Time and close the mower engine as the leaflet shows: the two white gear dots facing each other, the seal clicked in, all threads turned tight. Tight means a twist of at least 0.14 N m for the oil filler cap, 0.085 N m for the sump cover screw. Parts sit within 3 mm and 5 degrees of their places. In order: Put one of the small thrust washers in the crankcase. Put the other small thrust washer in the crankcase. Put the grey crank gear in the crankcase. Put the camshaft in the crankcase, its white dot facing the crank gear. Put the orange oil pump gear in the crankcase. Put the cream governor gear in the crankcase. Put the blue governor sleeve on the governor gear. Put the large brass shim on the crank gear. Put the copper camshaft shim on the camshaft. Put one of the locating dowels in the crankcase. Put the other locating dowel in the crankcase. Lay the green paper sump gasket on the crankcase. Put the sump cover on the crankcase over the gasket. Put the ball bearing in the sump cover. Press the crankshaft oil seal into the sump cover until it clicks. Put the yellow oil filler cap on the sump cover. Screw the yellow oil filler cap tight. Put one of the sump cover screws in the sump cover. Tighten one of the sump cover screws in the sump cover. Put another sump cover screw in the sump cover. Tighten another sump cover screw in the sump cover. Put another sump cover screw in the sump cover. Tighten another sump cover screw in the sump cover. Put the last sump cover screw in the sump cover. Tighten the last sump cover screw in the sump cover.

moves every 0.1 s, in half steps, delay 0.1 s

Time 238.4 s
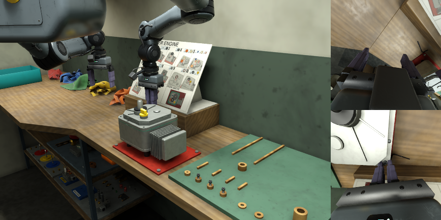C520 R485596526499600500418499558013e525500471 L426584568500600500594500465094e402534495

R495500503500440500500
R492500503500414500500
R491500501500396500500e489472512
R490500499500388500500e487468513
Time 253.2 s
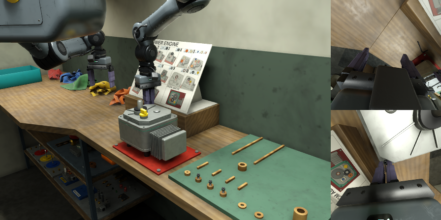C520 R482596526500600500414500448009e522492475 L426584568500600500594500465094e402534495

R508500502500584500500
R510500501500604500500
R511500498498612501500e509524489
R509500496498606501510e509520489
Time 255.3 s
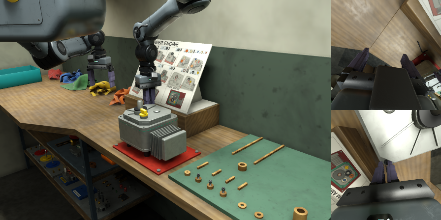C520 R482596526500600499416499446013e521492475 L426584568500600500594500465094e401534495

R504498502499554498500
R508500502500586500500e509518492
R510500501500604500500
R510500501500612500497
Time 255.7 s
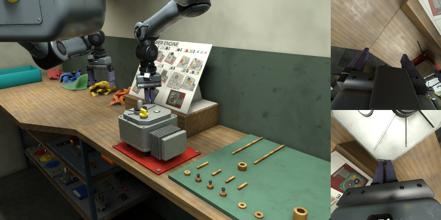C520 R483596526500600499400500501009e522496473 L426584568500600500594500465094e401533495

R509498499500608500503
R506498498500574500500
R504498499500534500500
R500500500500488500500e499488506
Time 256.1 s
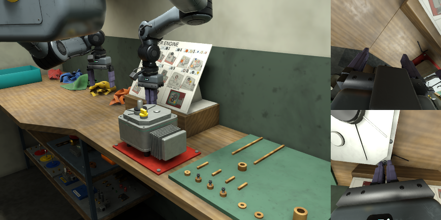C520 R485596526500600499416500555012e524501471 L426584568500600500594500465094e401533495

R496502501500448500500
R492500503500414500500
R489500502500394500500
R490498499500388500500
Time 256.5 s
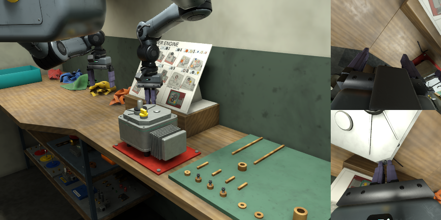C520 R483596526500600499400500500012e522496473 L426584568500600500594500465094e401534495

R491500497500394500495e491470511
R494500499500424500500
R497500499500464500500
R502500499500514500500
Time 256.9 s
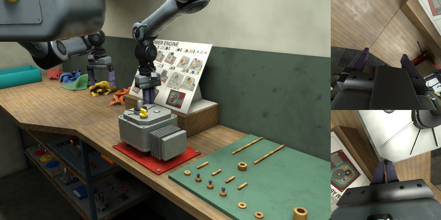C520 R482596526500600499416500446012e521492475 L426584568500600500594500465094e401533495

R506500501500554500500
R508500502498584501496
R510500501500604500500e509522492
R511500498500612500500
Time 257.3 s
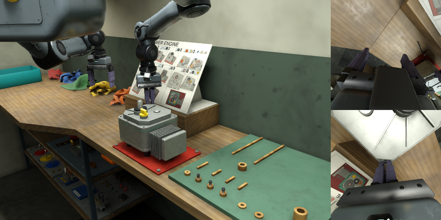C520 R483596526500600499400500501009e522496473 L426584568500600500594500465094e401534495

R509500496500608500510
R508500497500576500504
R503500498498534501500
R500500500498486501500
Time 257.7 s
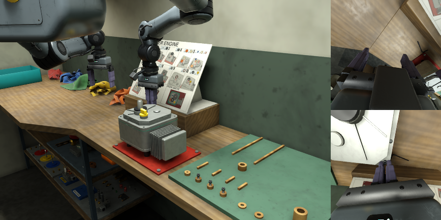C520 R485596526499600499416500555014e524500471 L426584568500600500594500465094e402534495

R497500502500446500500
R492500503502416499500e490474514
R488500501500396500500
R490498499500388500500
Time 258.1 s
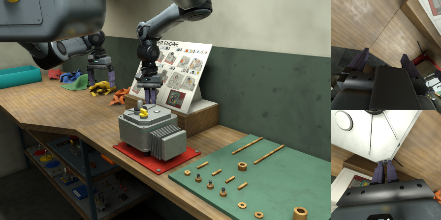C520 R483596526500600499400500500013e522496473 L426584568500600500594500465094e402534495

R492500498500394500494
R493500497500424500500
R499500498500464500500
R503500501500512500500
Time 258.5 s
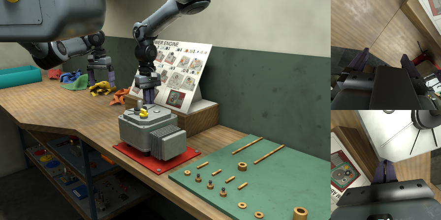C520 R482596526500600499416500446009e521492475 L426584568500600500594500465094e402534495

R504500502500554500497e504510495
R507500503500586500497
R508500502500604500497
R510500501500612500497e511524488
